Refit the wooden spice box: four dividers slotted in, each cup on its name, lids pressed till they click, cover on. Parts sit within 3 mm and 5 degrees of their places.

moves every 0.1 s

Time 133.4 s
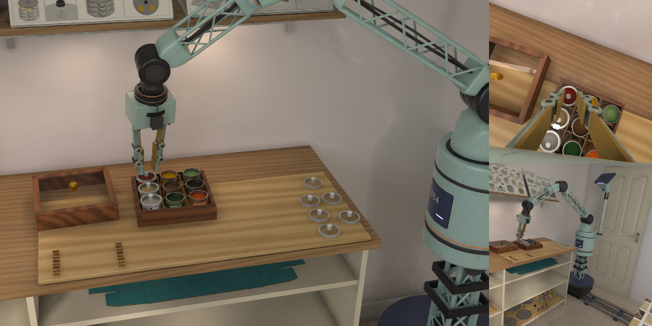C527 R434731699490598519589500545032e542589694

R546483489
R560491485
R567499483
R569506484
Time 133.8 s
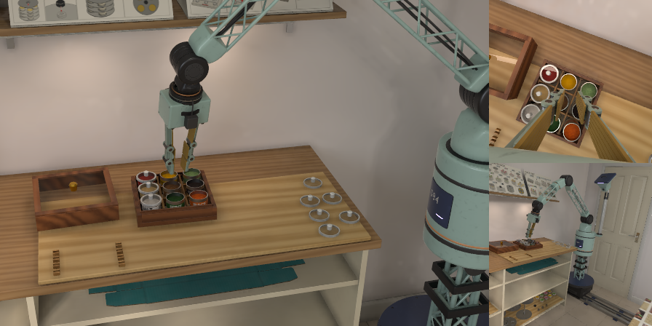C527 R458729694488597519589502546032e555571691

R569505484
R569505483
R570505484
R570506484
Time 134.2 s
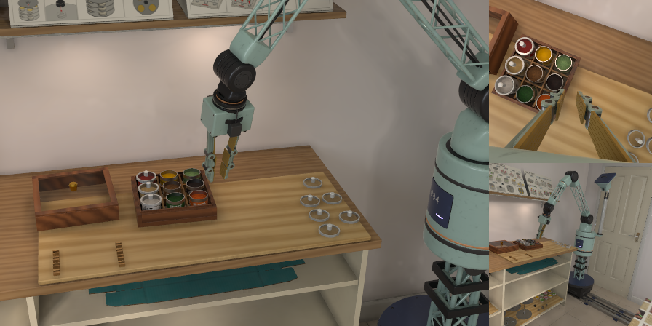C527 R487731687487597519589503546032e569558687

R569506484
R568506484
R569506484
R569506484
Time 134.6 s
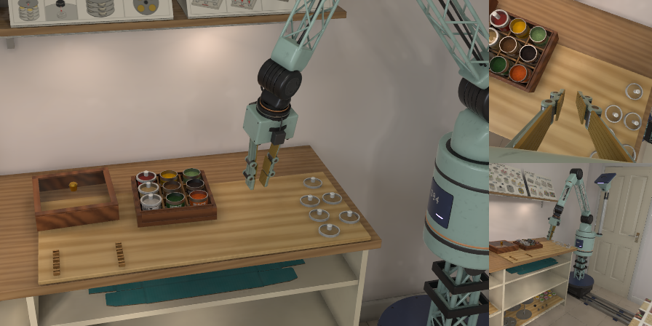C527 R516733681487597519589502546032e581549681

R569507484
R569507485
R567507485
R560508486
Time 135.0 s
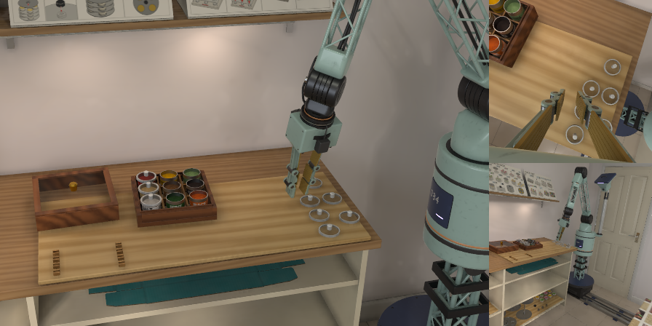C527 R544736674487597519589502546032e591543675

R550510489
R534512493
R520512497
R508509499
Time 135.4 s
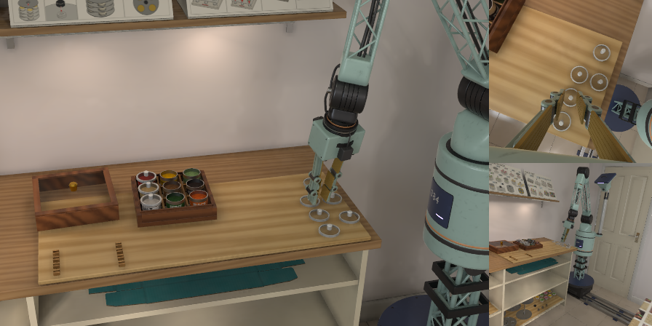C527 R556739672489597520589501546032e594543669

hold
hold
hold
hold
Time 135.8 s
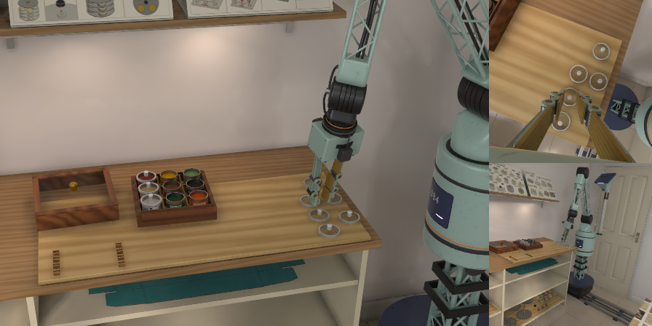C527 R557740672490598519589500545032e593543669

hold
R500509500
R501518500
R500522500
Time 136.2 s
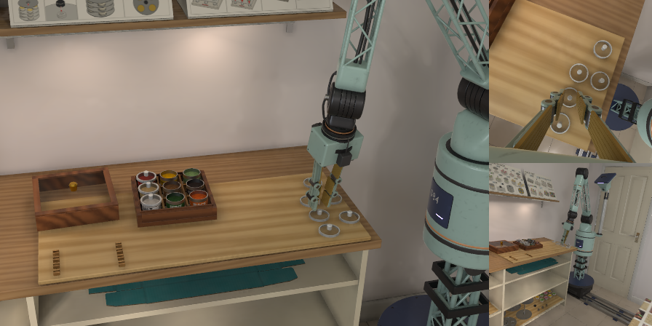C527 R557745672490598519589500545032e590546667

R500517500500500500468
R500510500
hold
hold
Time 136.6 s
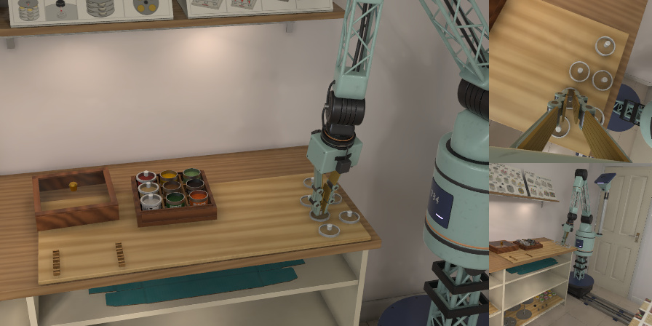C527 R557748672490598519589500545012e585550665

R500500500
hold
hold
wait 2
R496492501
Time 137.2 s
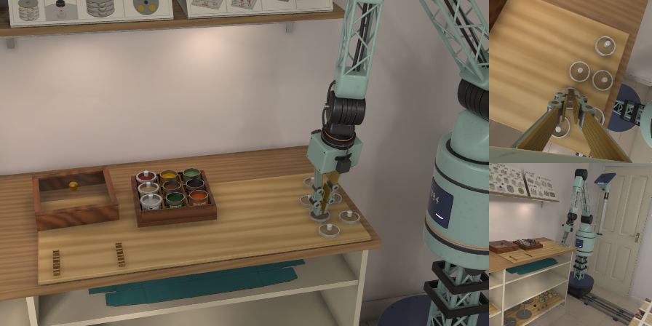C527 R557749672490598519589500545012e585550665

R490485503
R475481508
R459481512
R446484516
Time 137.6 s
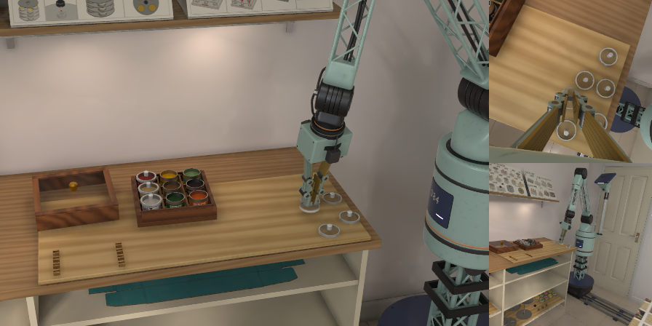C527 R550742674490598519589500545012e587546672

R438486519
R433487520
R432487521
R432487521
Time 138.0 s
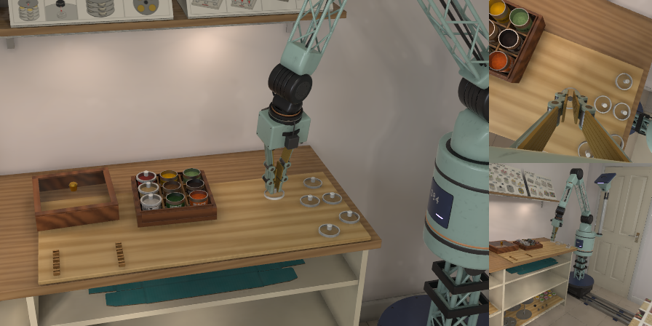C527 R521736682493598518589498545012e580549682

R431488521
R431488521
R431488521
R432488522
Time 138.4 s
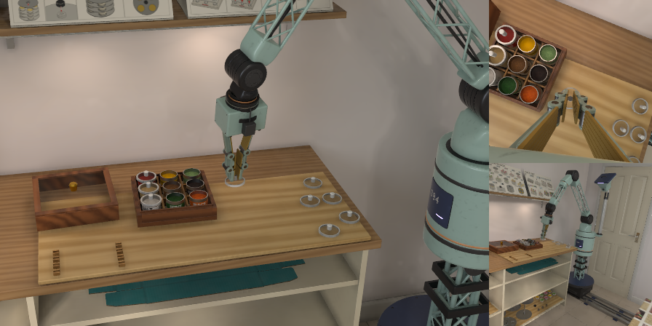C527 R492731690493598518589498545012e571556689

R432489522
R431490521
R432490521
R438494519
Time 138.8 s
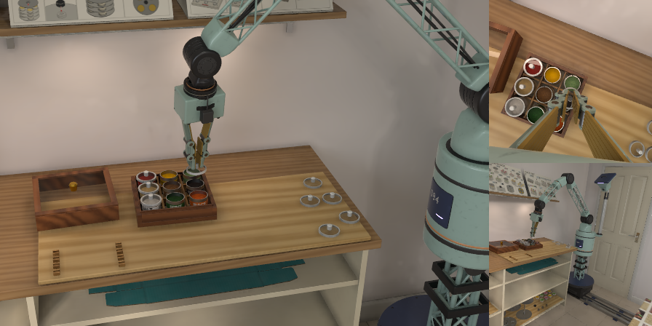C527 R464726698494598518589498545012e559566694

R446499517
R462507512
R479511507
R492509503
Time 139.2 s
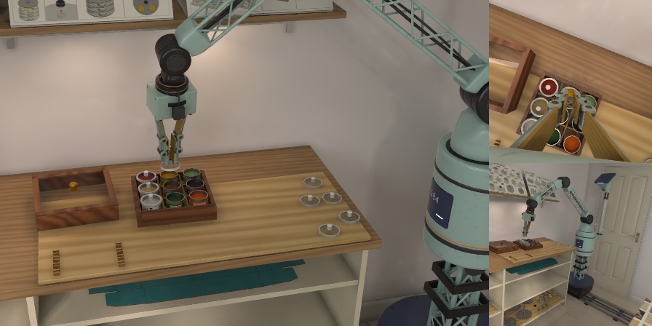C527 R448728703493598518589498545012e550577697

R498504501
hold
hold
R500501499
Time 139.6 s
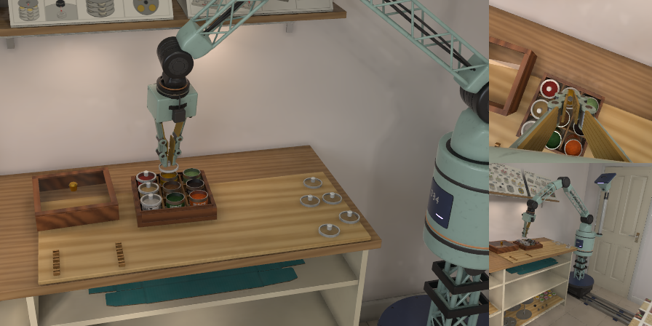C527 R447729704490598519589500545012e550576697

hold
hold
hold
R500506501
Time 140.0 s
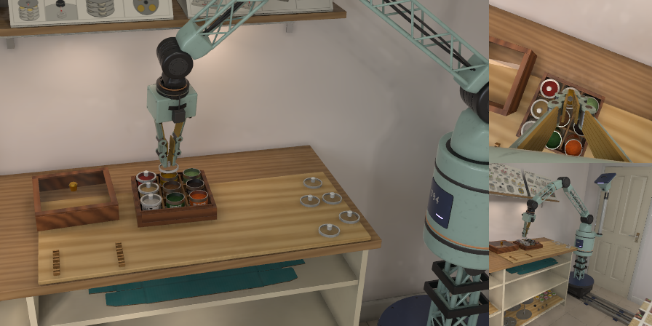C527 R447729703490598519589500545012e550577696

R500512501
R500514500
R500510500
R500508500
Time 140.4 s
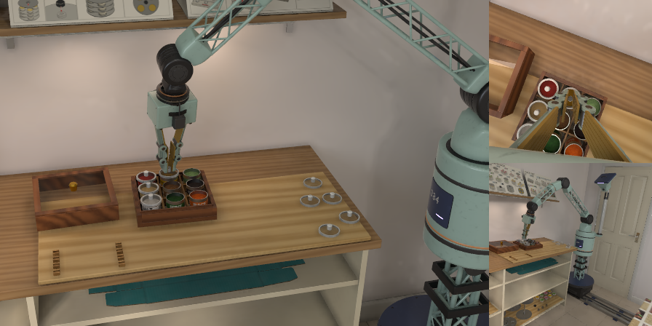C527 R447734704490598519589500545012e548579696

R500509500
R500509500
R500508500
hold
hold
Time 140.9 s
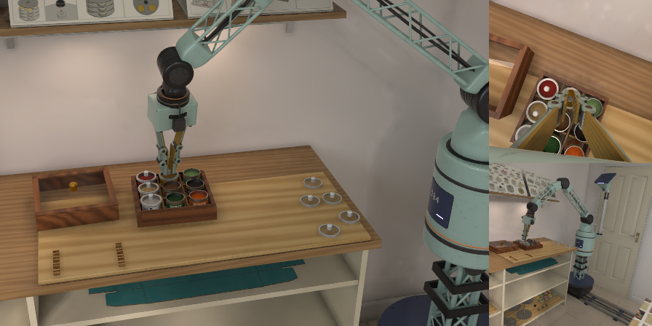C527 R447735703490598519589500545012e548580696

R500504500
R500500500500500500520
hold
hold
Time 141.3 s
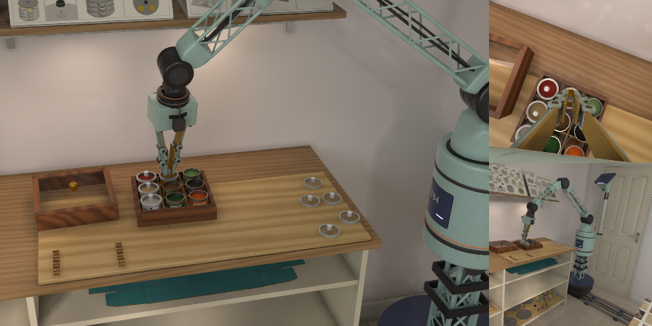C527 R447735703490598519589500545015e548580696

hold
hold
hold
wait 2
R502493500
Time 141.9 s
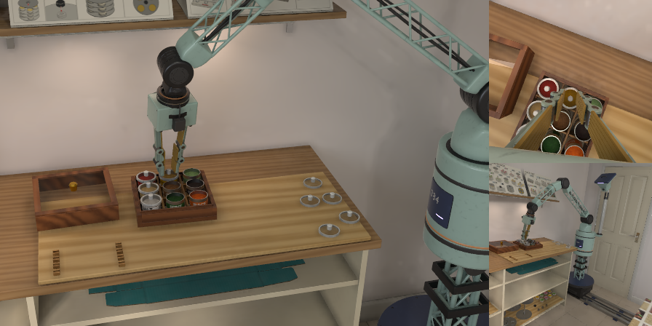C527 R447735703490598519589500545032e548580696

R508486500500499500500
R524481497499494499500
R542484495499488497500
R556492493498483496500
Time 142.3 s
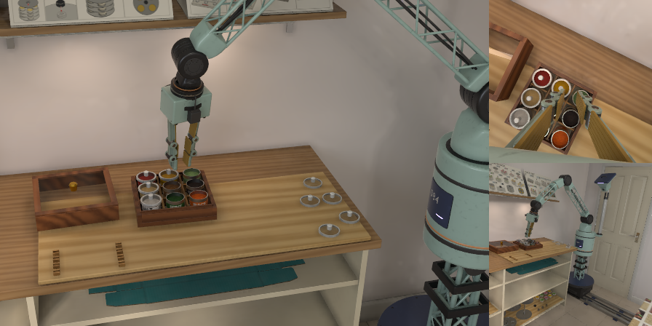C527 R456729703490598518585500553032e555570697

R563500491498481495500
R566505491498478494500
R567507491497475493500
R567507492497473492500
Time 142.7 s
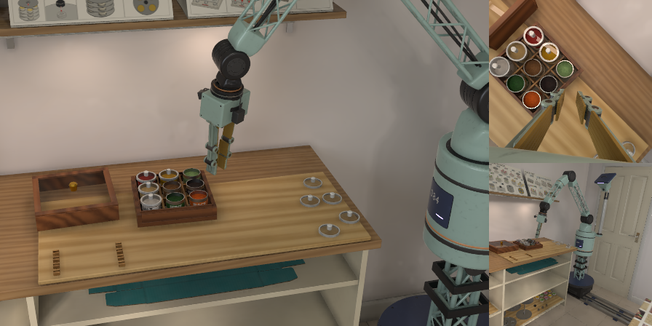C527 R486731699489599511560497580032e568557697

R566507492497472492500
R567507491497471491500
R568507492496471491500
R567507492496472491500
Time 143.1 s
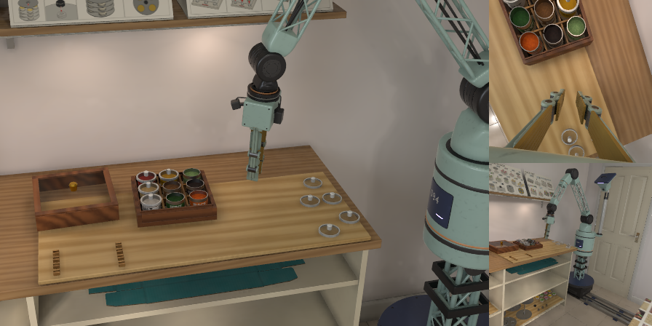C527 R514734696494600505522496598032e578549698

R567507492497474492500
R565507491498477493500
R564508491498481493500
R557508492498485494500
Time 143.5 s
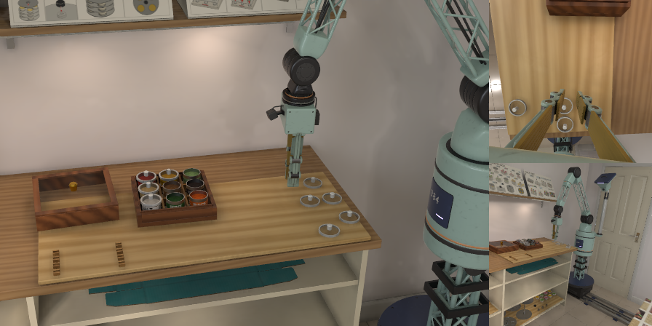C527 R541736692499600502490498600032e585543697

R545510494498488494500
R529510497499492495500
R516509498499495496500
R507506499
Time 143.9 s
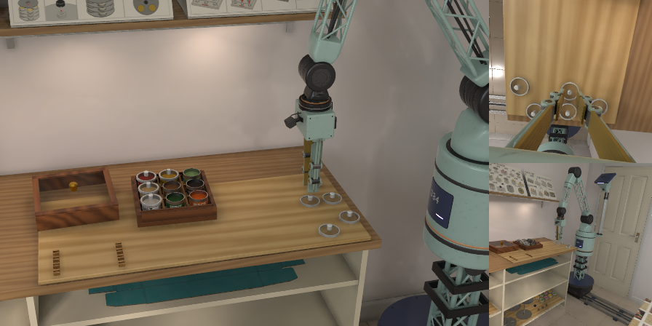C527 R552740691503600501479500598032e586543695

hold
hold
hold
hold
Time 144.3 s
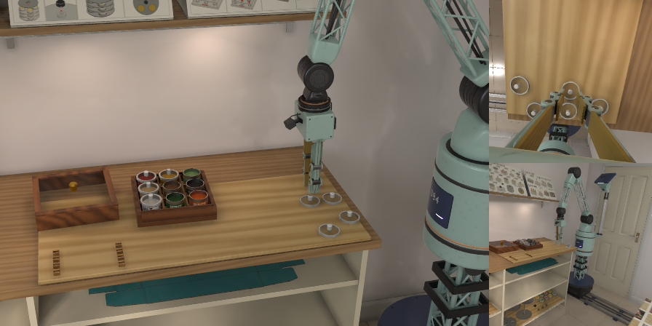C527 R552741691504600501480500598032e585544696

R500509500
R500518499
R499522499
R500517499500499500468
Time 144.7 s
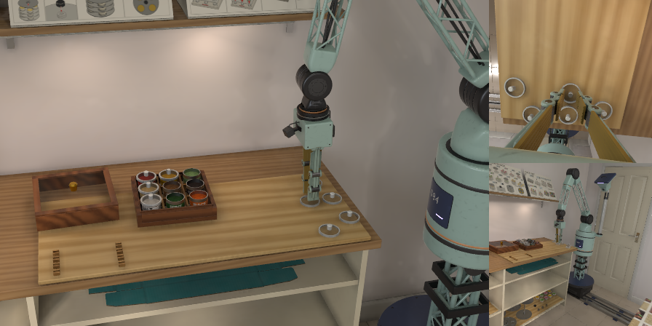C527 R552746691505600501480500598032e579548695

R500510500
R500504500
hold
R500500500
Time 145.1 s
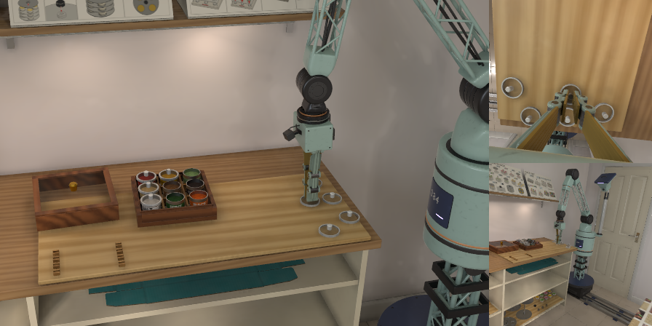C527 R552749691505600501479500598012e577550694

hold
hold
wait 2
R498491500
R491482500
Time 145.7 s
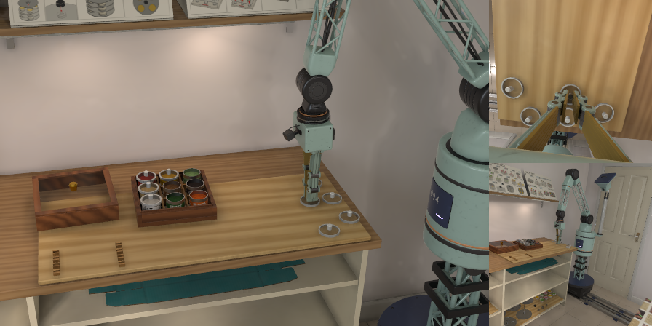C527 R552748691504600501479500598012e577549694

R473475499
R453475499
R438480498
R431486498
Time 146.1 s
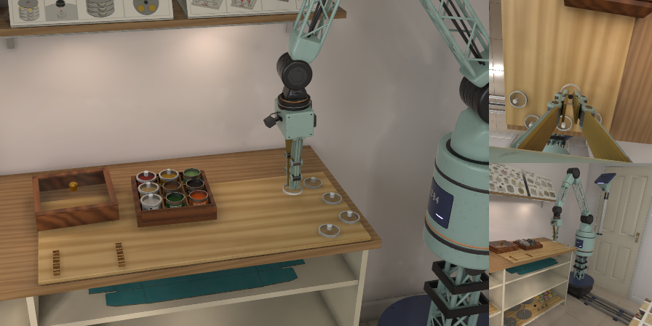C527 R535738690506600501479501598012e580547696

R427491498
R426491498
R426491498
R427492498
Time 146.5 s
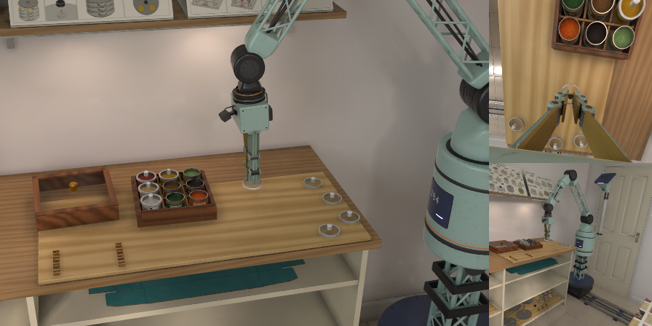C527 R505733689507600501479501598012e570555696

R427492498
R427491498
R427491498
R428492498
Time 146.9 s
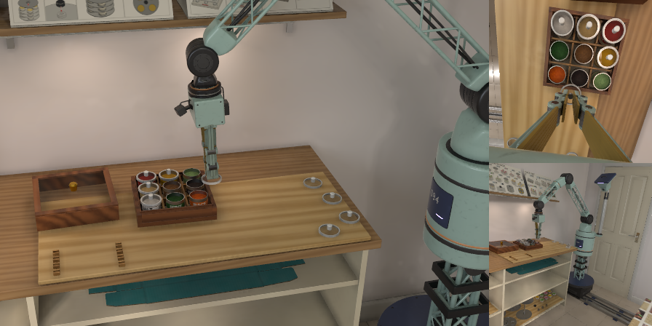C527 R476729688507600501479501598012e558567696

R435496498
R445499498
R462504499
R478506500
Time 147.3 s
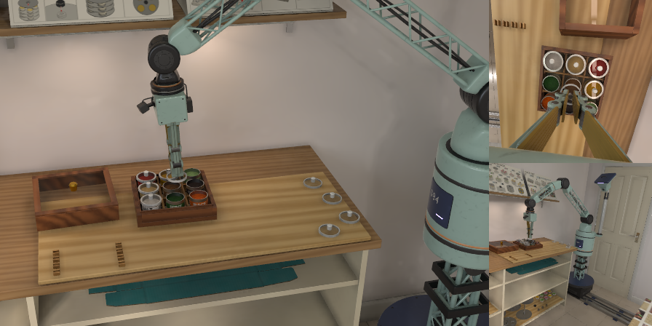C527 R453728687507600501479501598012e547581696

R491506500
hold
R500500500
hold
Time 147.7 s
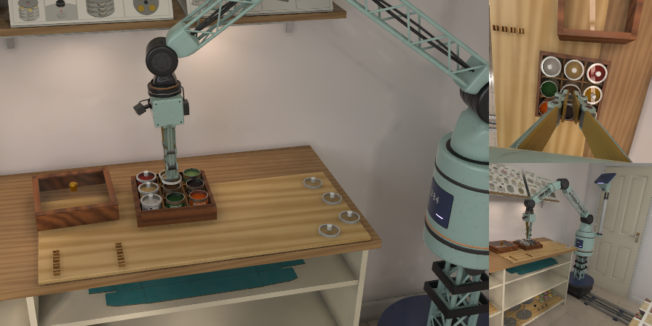C527 R451729687504600501479500598012e546582696

hold
R500506500
R500512501
R500514501
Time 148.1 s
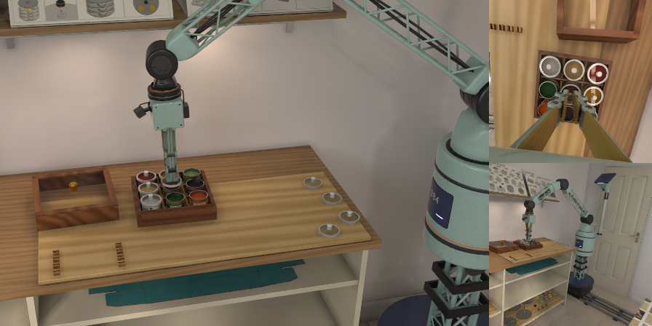C527 R451732687505600501479500598012e545583696

R500511500
R501509500
R501509500
R500508500
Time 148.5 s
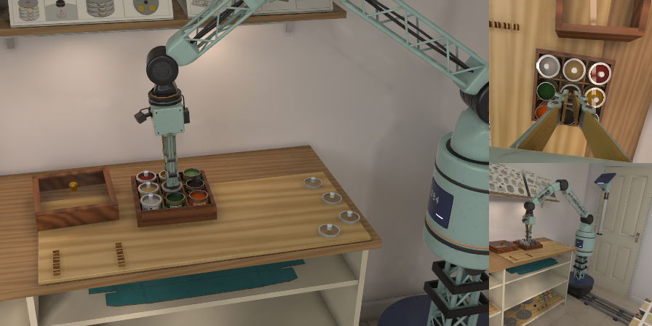C527 R451736687504600501479500598012e544585696

R500508500
hold
hold
R500504500
R500501500500500500520
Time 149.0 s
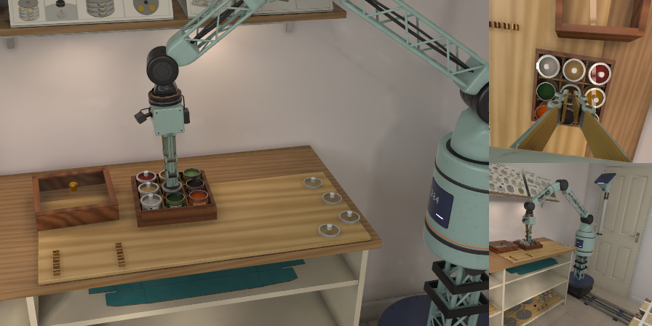C527 R451736687504600501479500598012e544585696

R500500500
hold
hold
hold
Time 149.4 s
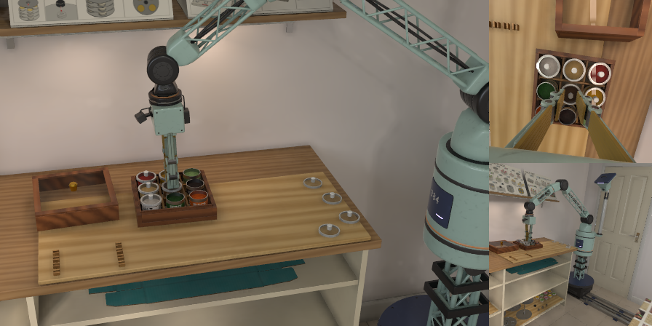C527 R451736687504600501479500598032e544584696

hold
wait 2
R505493500
R513487500
R533485502
